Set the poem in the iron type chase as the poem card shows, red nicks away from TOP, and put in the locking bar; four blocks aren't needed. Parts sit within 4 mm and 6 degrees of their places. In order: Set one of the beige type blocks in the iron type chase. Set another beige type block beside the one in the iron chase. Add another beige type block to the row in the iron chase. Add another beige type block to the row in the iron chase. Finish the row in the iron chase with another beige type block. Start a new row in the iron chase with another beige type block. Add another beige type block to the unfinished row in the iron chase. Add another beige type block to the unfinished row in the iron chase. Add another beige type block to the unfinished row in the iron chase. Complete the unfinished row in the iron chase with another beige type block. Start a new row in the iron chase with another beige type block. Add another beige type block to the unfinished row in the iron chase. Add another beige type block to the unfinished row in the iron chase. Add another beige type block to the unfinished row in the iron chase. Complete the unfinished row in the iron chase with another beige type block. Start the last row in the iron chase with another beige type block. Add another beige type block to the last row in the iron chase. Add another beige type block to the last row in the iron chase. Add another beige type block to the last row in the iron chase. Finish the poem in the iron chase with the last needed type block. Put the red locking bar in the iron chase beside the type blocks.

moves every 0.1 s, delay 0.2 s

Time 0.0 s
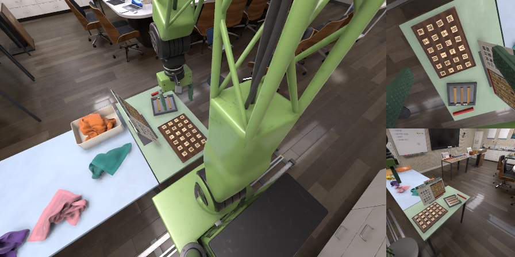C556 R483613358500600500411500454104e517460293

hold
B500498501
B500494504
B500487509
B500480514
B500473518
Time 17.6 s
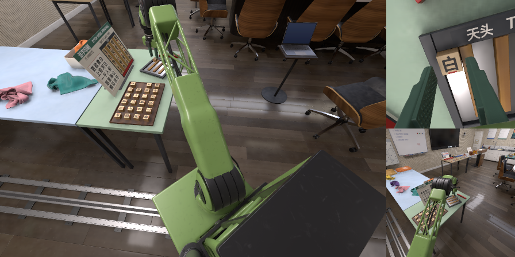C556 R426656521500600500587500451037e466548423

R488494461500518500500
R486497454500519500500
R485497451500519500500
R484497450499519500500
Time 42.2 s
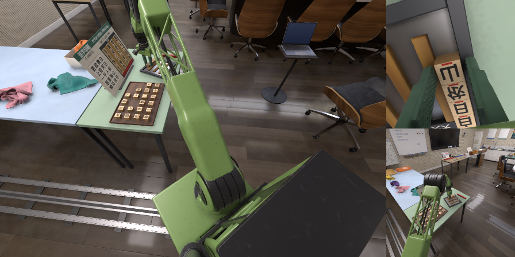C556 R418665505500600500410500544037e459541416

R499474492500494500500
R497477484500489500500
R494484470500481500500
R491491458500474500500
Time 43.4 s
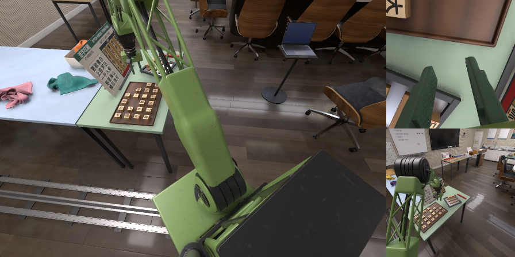C556 R407652454500600501411500455037e454509384

R488501437499472500500
R487503437499471500500
R487503437500471500500
R488504438500471500500
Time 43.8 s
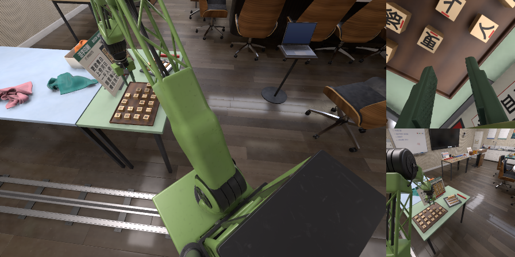C556 R402653427500600500438500422037e450501370

R489504444499471500500
R490505452499472499500
R493508465499478499500
R495508477499485500500
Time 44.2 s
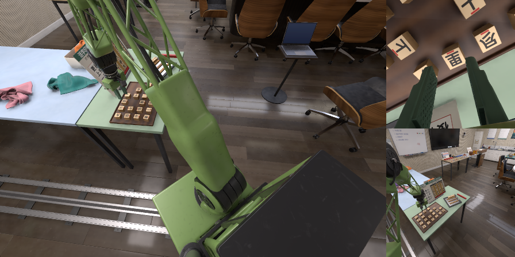C556 R397654406500600500471500404037e444497357

R498506490499492500500
R499502497
hold
hold
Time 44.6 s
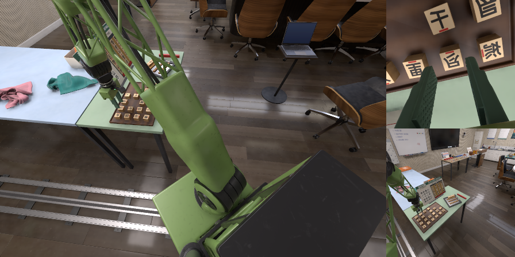C556 R396657397500600500491500400037e442497355

R499509500
R499517499
R500519499
R501515500
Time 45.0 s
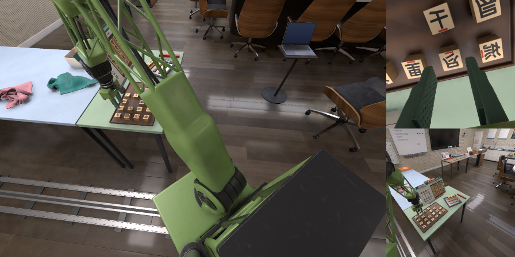C556 R395661397500600500490500400037e440499357

R500511500501500501500
R500508500
hold
hold
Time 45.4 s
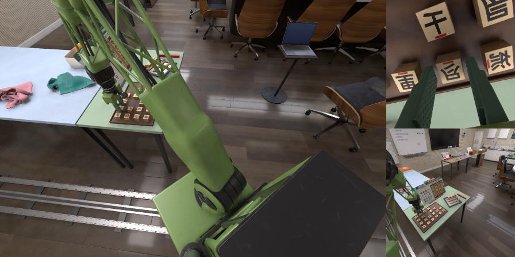C556 R396666397500600500490500400037e438501359

hold
R500500500500500500483
hold
hold
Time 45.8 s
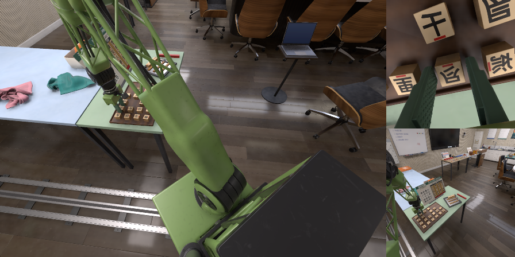C556 R396666397500600500490500400034e438502359

hold
hold
hold
R500498500
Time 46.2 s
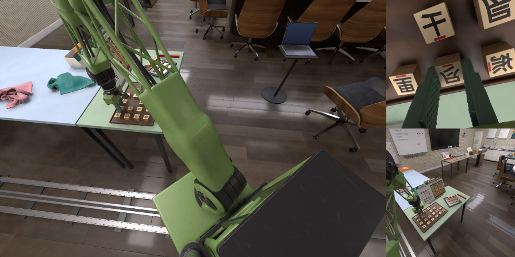C556 R396666397500600500490500400027e438502359

R500489500500500500504
R500479501500501500500
R501474507500506500500
R503476515499512500500
R505484528499519500500
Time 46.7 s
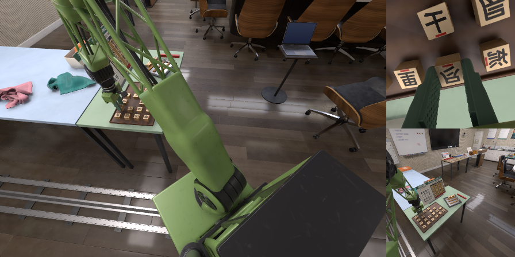C556 R396658398500600501487500401027e442498356

R507491540500525500500
R509496550500528500500
R510497556500529500500
R510498559501529500500
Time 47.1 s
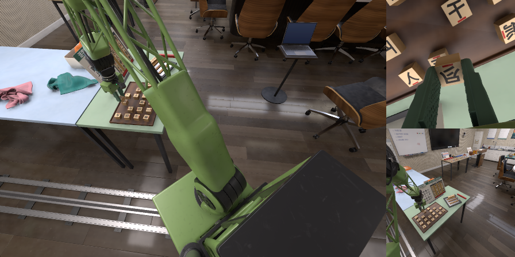C556 R398654411500600500459499409027e447498363

R511498559501529499500
R511498558501529500500
R511500559500529500500
R511500559500529500500
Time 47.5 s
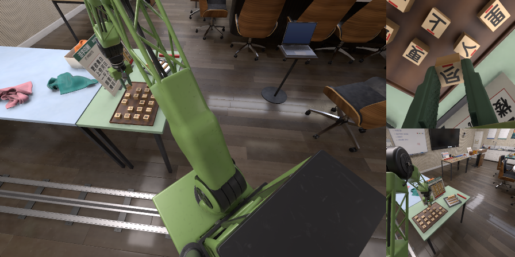C556 R403653436500600500425500434027e451505376

R510501559501529500500
R510502558501529500500
R510502559501529500500
R511503559501529500500
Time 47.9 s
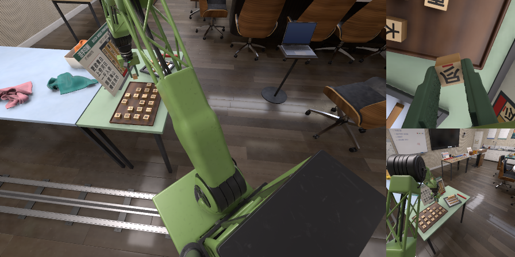C556 R408653464500600500403500478027e455514390

R511503558501529500500
R509504553501528500500
R508506545500527500500
R506507532501522500500
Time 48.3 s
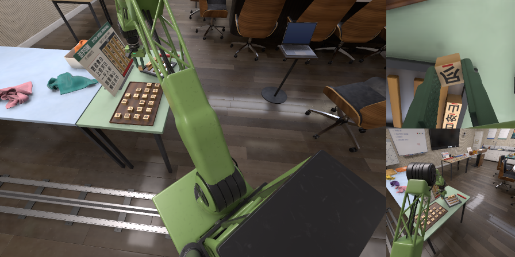C556 R413654488500600500402500520027e457526403

R504509521501515500500
R501506510501508500500
hold
hold
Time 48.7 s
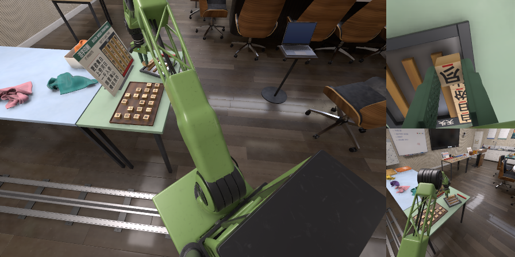C556 R415657498500600500410500543027e458533410

hold
R499504499
R499508499
R500512500
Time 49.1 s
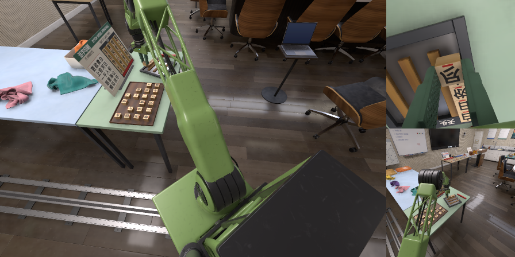C556 R415657498500600500410500544027e458533410

R500513500
R500511500
R500509501
R500506501
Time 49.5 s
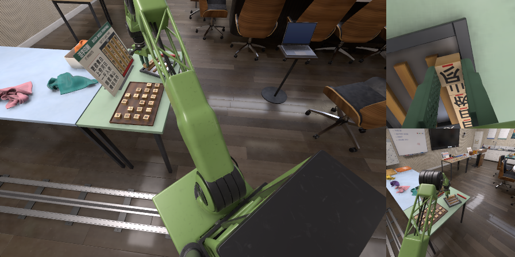C556 R414662498500600500410500543027e457536411

R500505501
R501503501
R501502502
hold
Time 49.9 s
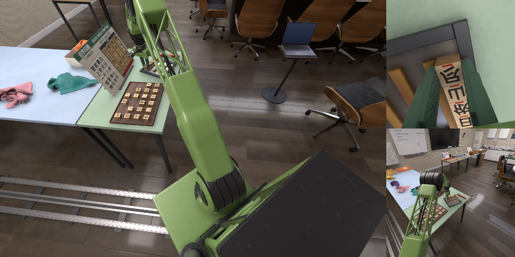C556 R414665499500600500410500543027e457537412

hold
R500500500500500500510
hold
hold
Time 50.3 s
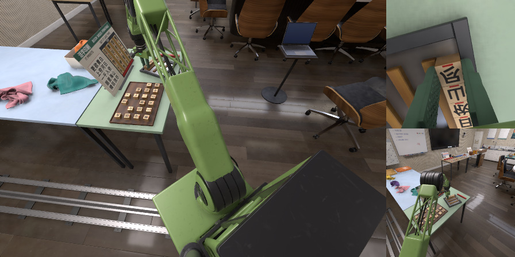C556 R415665499500600500410500543027e457537413

hold
R500498500
R500489500
R501479499500499500500
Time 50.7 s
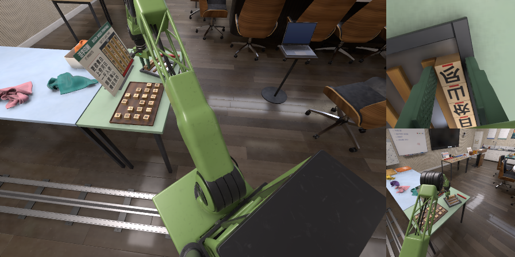C556 R415665499500600500410500543037e457537412

R503473494500494500500
R507475487499488500500
R512483477499478500500
R516491469500469500500
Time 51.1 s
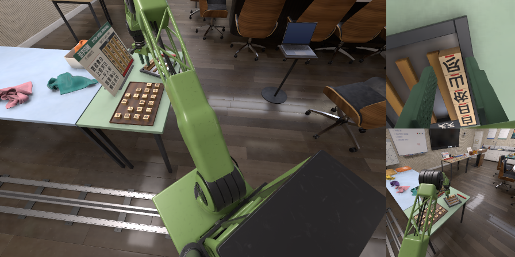C556 R416655496500600500406500535037e459530408

R518496465500463500500
R518497464500460500500
R518499465499459500500
R518499465499459500500
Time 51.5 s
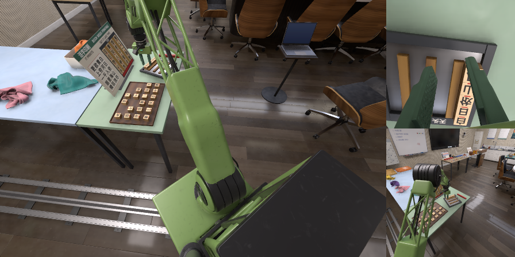C556 R422653484500600500400500492037e464519400

R519501465500459499500
R519500465500459500500
R518501465499460500500
R518503466499460499500
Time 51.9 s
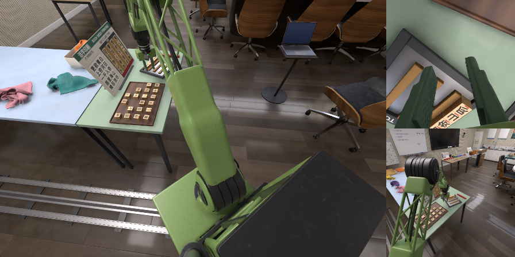C556 R431652467500600501428500430037e468509392

R518505464500461499500
R517506466500465500500
R514508473500473500500
R509510482499483500500
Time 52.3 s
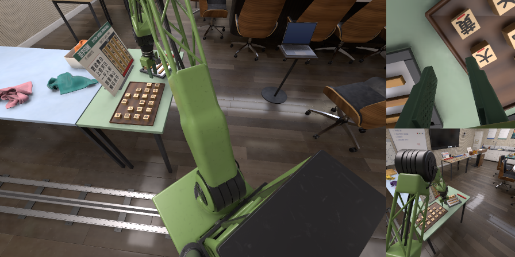C556 R438654452500600501476501403037e471502386

R505507491499492500500
R502503498
hold
hold
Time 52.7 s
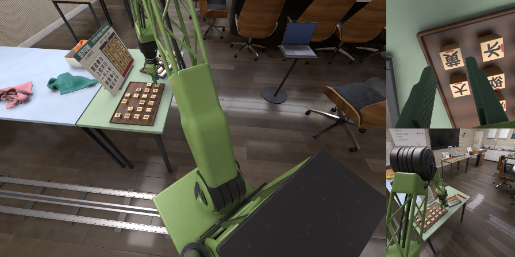C556 R441657447500600500493500400037e472501385

hold
hold
R500509499
R499517498500499499500
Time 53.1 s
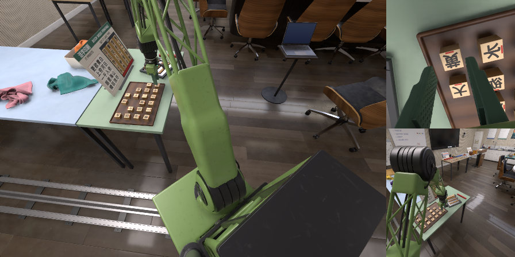C556 R441657447500600500492500400037e472502385

R499519499
R500514499500500500500
R501510500
R500507500
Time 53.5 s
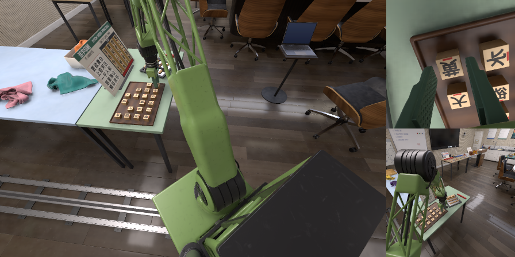C556 R441664447500600500493500400037e469505388

R500503500
hold
hold
hold
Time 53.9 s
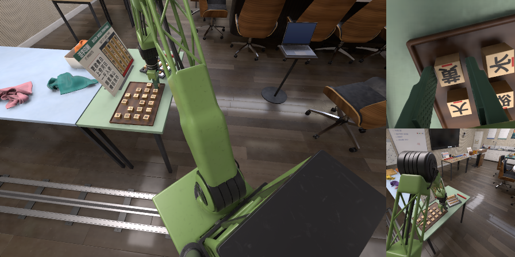C556 R441666447500600500493500400037e469506389

R500500500500500500483
hold
hold
hold
hold
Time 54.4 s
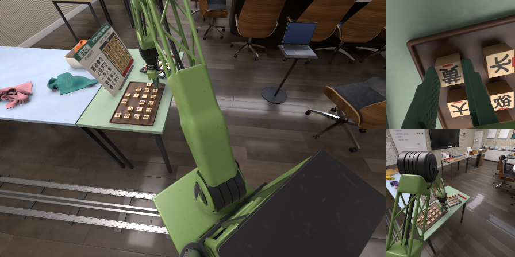C556 R441666447500600500493500400027e469506389

hold
R500494500500500500504
R500483500
R500475504500503500500
R499474510500508500500
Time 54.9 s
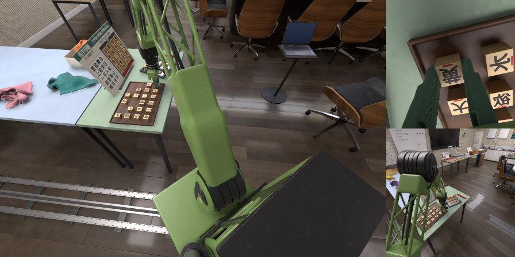C556 R441661447500600500492500400027e470505388

R498479521500517500500
R498486534500527500500
R497495544500535500500
R497498550500539500500
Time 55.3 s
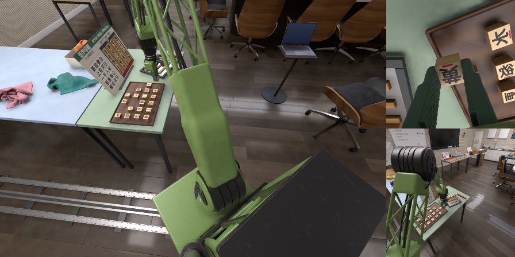C556 R440654456500600500469500405027e472503387

R497497552501540500500
R497499554501540500500
R496500553501541500500
R496501554500541500500
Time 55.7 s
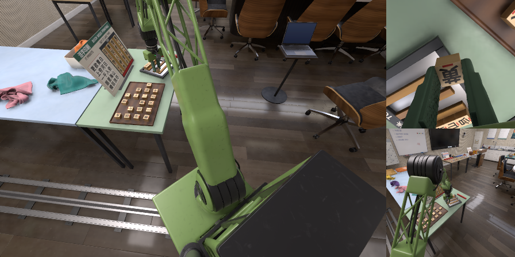C556 R439652480500600499417500444027e473513398

R497501554500541500500
R497503553501540500500
R497504551501539500500
R497505548501538500500
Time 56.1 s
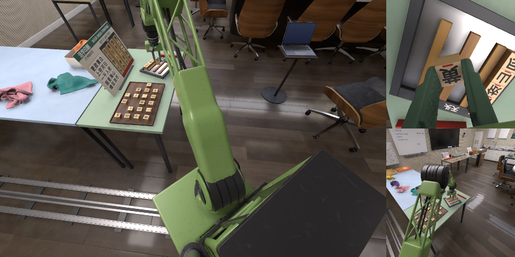C556 R438653500500600499400500494027e472526411

R498508539501532500500
R498510526501522500500
R498508515501512500500
R499505506
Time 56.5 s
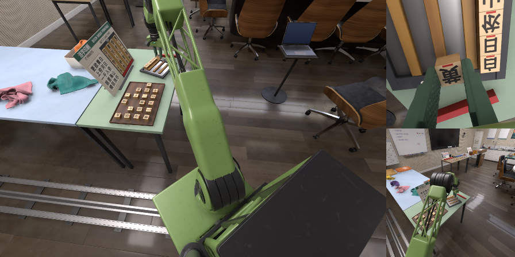C556 R437656517500600499408501539027e472540420

hold
hold
R500500500500500500500
R500502500
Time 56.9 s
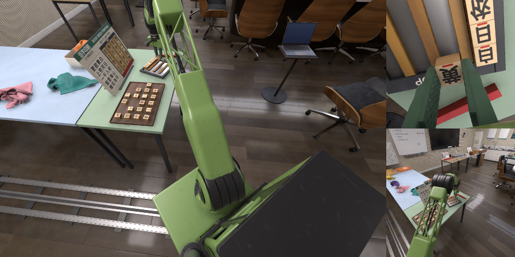C556 R437657518500600500410500543027e472541422

R500506500500501501500
R500510500
R500513500
R500513500
R500511501
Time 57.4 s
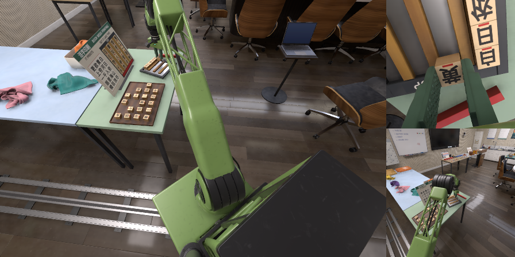C556 R437662519499600500410500544027e472543423

R501507501
R501505501
R501504501
hold
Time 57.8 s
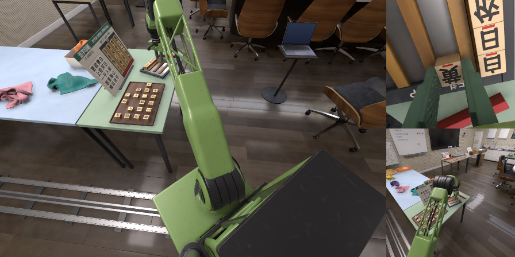C556 R437665519499600500410500544027e471545424

R500501501
hold
hold
R500501501500500500510
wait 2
